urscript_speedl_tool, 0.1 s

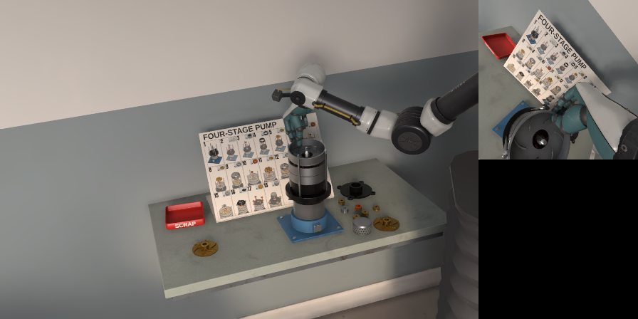R 121 612 1390, 9 98 -17, -42 19 89, 0, tips 13 37 123, 20 49 123, 5 51 124, -9 40 59, -21 39 53. Base. Camera 880, -4 43 90, 100 9 0

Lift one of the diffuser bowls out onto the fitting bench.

speedl(in_tool([-0.003, -0.020, -0.095, 0.00, 0.00, 0.00]), a=5)
rq_move(255)
set_thumb([0.002, 0.038, -0.034])
set_index([-0.006, -0.018, -0.011])
set_middle([0.000, -0.020, -0.015])
set_ring([0.000, 0.000, 0.000])
set_little([0.000, 0.000, 0.000])
set_base([0.000, 0.000, 0.00])
